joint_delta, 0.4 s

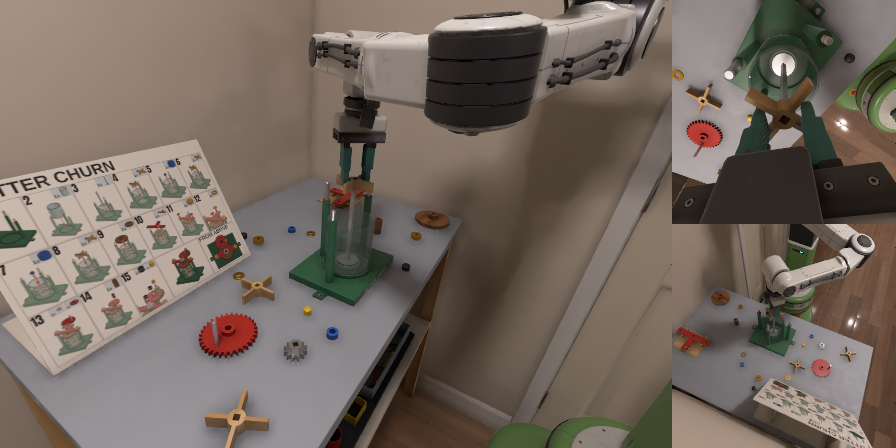R joints -80 81 93 118 -81 -92 5, 671 130 240, 0 1 -100, -69 -72 0, 35. Torso joints 578. Base. Camera 359 724 472, 45 -76 -46, -84 -53 6

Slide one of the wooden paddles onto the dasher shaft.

R499494507498508504502466 B500500500
